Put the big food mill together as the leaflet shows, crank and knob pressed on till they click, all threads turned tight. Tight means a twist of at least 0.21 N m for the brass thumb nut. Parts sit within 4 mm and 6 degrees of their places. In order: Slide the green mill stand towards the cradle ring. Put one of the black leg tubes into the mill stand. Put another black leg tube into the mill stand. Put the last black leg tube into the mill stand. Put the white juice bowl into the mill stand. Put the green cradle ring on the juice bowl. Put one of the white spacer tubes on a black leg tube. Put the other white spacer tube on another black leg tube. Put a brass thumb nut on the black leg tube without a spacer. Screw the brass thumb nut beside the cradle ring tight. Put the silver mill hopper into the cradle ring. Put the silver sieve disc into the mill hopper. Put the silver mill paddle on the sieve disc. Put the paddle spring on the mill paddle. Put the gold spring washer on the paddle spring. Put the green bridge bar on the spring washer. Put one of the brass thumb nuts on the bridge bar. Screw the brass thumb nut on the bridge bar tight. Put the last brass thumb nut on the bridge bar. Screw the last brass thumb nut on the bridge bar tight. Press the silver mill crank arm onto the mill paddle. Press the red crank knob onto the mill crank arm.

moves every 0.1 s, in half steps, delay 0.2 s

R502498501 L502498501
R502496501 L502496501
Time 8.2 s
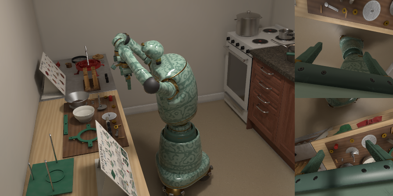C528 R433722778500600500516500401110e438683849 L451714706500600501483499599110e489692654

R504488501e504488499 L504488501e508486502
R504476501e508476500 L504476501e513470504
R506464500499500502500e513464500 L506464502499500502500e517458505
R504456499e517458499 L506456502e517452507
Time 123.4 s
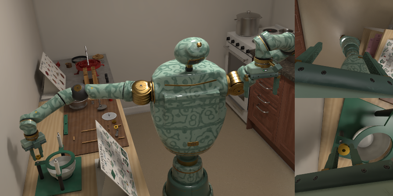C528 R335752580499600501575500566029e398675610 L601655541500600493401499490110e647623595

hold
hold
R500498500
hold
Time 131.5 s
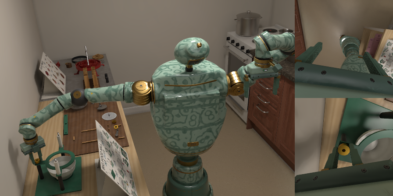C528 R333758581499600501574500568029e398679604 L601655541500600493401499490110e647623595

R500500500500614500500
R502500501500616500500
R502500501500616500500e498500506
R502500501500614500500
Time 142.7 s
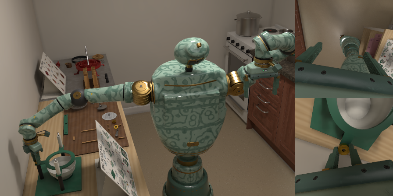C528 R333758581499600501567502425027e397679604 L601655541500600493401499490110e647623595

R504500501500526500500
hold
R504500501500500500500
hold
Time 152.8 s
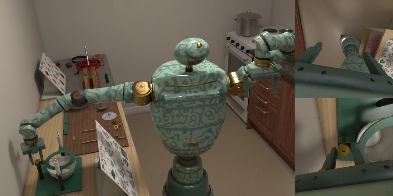C528 R333759581499600501584500553037e398679604 L601655541500600493401499490110e647623595

R500500500499586502500
R499500502500592500500
R500500500500592500500e499504502 Le500498500
R502500501500590500500
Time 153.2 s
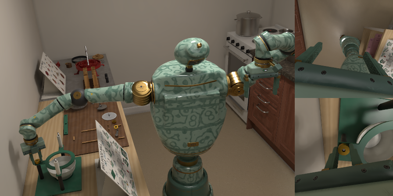C528 R333759581499600501586501551028e398679604 L601655541500600493401499490110e647623595

R502500501500582500500
R501500502500568500500
R502500501500542500500
hold
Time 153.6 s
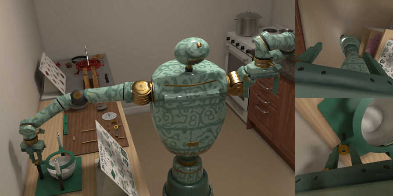C528 R333759581498600501598502481028e397679604 L601655541500600493401499490110e647622595

hold
hold
R502500501500534500500
R502500501501564498500
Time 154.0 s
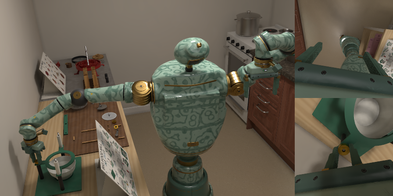C528 R333759581498600501593502463028e398679604 L601655541500600493401499490110e647623595

R502500501501550498500
hold
hold
hold
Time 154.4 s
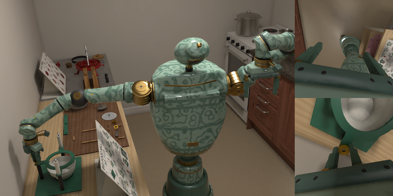C528 R333759581499600501578502437028e398679603 L601655541500600493401499490110e647622595

R502500501500520500500
R502500501500536500500
R502500501500530500500
hold
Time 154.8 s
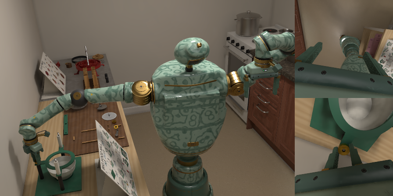C528 R333759581499600501574502433028e398679603 L601655541500600493401499490110e647622595

hold
hold
R502500501500502500516
hold
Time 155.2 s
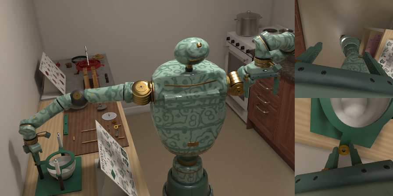C528 R333759581498600501566502424028e398679603 L601655541500600493401499490110e647622595

hold
hold
R502484507500498500500
R507460517500492500500e497476543
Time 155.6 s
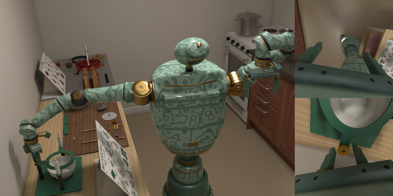C528 R333759581498600501565502424044e398679603 L601655541500600493401499490110e647622595

R512434535500478500524e502460570
R521418556500464500500
R529414582500448500500
R538420603500434500500
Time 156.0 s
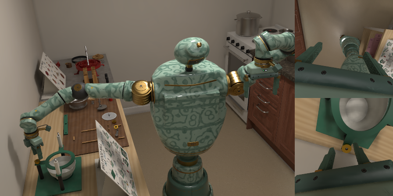C528 R335750586499600501573502432064e398674612 L601655541500600493401499490110e647622595

R540432608501430498500
R536448595501438498500
R525468568499454498500e531476555
R516486543501472498500e519492535
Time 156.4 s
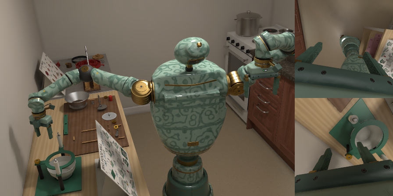C528 R342734606498600501596502470068e405659633 L601655541500600493401499490110e647622595

R510498524501486498500
R505502510501494498500
hold
hold
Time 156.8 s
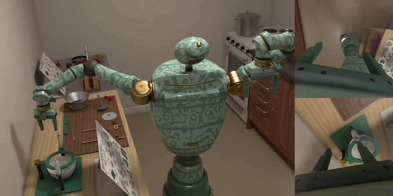C528 R346731614499600501599501489068e410656642 L601655541500600493401499490110e647622595

B499500499
B493499494
B482496485
B468494474
B457493465
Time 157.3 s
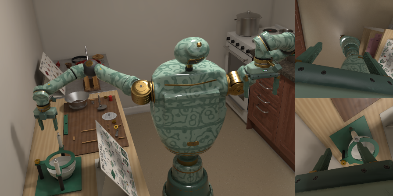C528 R346731616499600501599501489068e410656644 L601655541499600493400499490110e647622596

B451492459
B448492457
B449492458
B455493462
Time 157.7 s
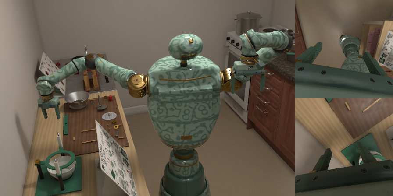C528 R342731645499600501598501481068e408656672 L590655550499600493400499498110e639622601

B464494469
B475496479
B488498490
B494497494
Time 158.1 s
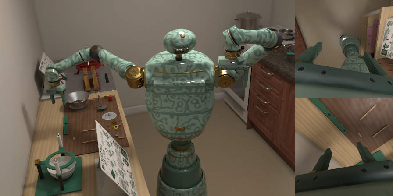C528 R341731692499600501595501468068e410656705 L575655566498600493401499511110e632622609

B489494490
B479490481
B471487473
R498502512 B464485468
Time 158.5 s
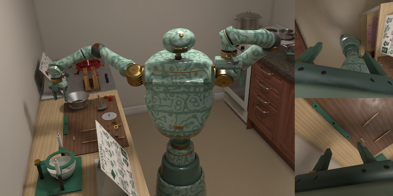C528 R342731701499600502594501466068e410656713 L572656567498600494401499514110e629622611

B460483465
B458482463
B460483463
B463484466
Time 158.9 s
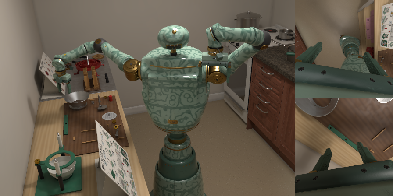C528 R341731729500600501591501459068e411656739 L561655579497600493402499522110e620622617

B468486472
B476489479
B485493486
hold
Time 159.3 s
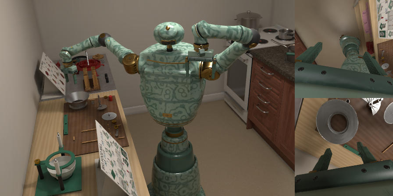C528 R345731769500600501586501448068e415656767 L546655595497600493405499532110e611622625

hold
hold
hold
hold
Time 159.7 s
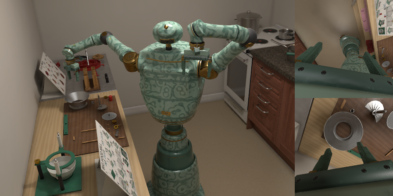C528 R347731777500600501584501446068e416656773 L543655598497600494406499535110e609622627

hold
hold
hold
hold
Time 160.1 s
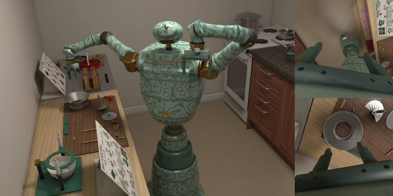C528 R347731777500600501584501446068e416656773 L543655598496600494406499535110e609622627

hold
R499532502500494500500
R499568502500486500500
R498596501500474500500
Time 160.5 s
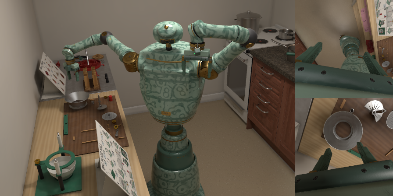C528 R347731777500600501584501446068e416656773 L544655598496600494406499535110e609622627

R499606504500466500500
R499598504500470500500e484558497
R499580504499480502500e488552498
R499544502e494528498
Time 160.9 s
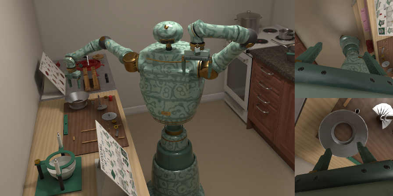C528 R347750777500600501592500462068e413665773 L543655598496600494406499535110e609622627

R500514500502498501500e498510499
Re500502500
hold
R502500501
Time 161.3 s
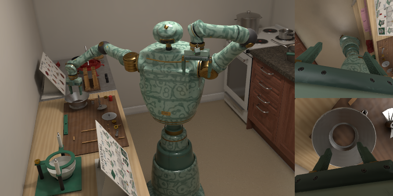C528 R346761778500600501595501470068e411673773 L543655598496600494406499535110e609622627

R502508501
R501518502
R500534500
R500548500
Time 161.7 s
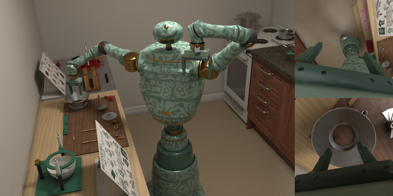C528 R347761778500600502595501470068e411673773 L544655598496600494406499535110e609622627

R501558498
R500560500
R500556500
R500548500
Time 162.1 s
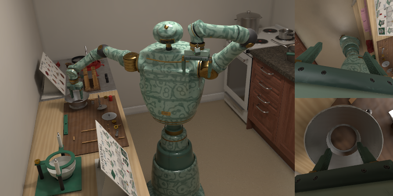C528 R347771778500600501595501470068e409679771 L544655598496600494406499535110e609622627

R500534500
R500518500499500502527
R502508501
R502504501
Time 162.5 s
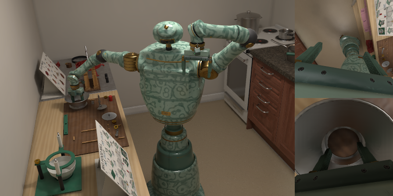C528 R347781778500600502596501470068e406686769 L543655598496600494406499535110e609622627

R502504501
hold
hold
hold
hold
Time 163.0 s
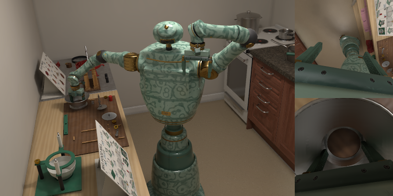C528 R347782778499600501595501470089e407687769 L544655598496600494406499535110e609622627

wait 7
R502496501
R501488498500498500500
R501478490500490500500
R503470478502480501500e507478511
R505466456502460501500
R505464435500442500500
